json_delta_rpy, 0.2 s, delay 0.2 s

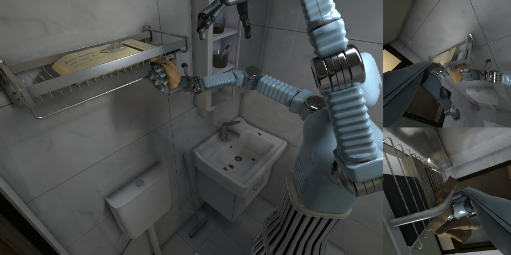R 641 -75 1648, -22 46 86, 79 60 -12, 0, tips 17 81 126, 26 97 128, 8 96 129, -11 90 122, -28 93 106. L 428 -58 1767, 0 0 -100, -100 0 0, 108, tips 16 -23 126, 25 -155 127, 7 -155 127, -11 -156 122, -28 -156 103. Camera 434 628 1933, 12 -79 -60, -99 -13 -3

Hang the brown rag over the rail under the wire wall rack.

{"right": {"position": {"x": 5.0, "y": -1.5, "z": -0.7}, "rotation": {"roll": 5.8, "pitch": 5.0, "yaw": 0.2}, "thumb": {"thumb_x": -1.3, "thumb_y": -5.9, "thumb_z": 3.0}, "index": {"index_x": 0.2, "index_y": 4.4, "index_z": 1.0}, "middle": {"middle_x": 0.3, "middle_y": 2.1, "middle_z": 1.1}}}
